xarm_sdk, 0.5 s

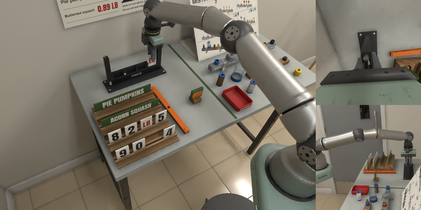R 567 -491 104, 1 1 -100, -62 78 0, 21. Camera 416 369 807, 8 -63 -77, -98 -17 4
arm.set_servo_cartesian([567.2, -490.5, 104.2, 179.9, 0.5, -141.5])
arm.set_gripper_position(161)

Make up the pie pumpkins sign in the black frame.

arm.set_servo_cartesian([561.5, -483.1, 145.8, 179.9, 0.5, -141.5])
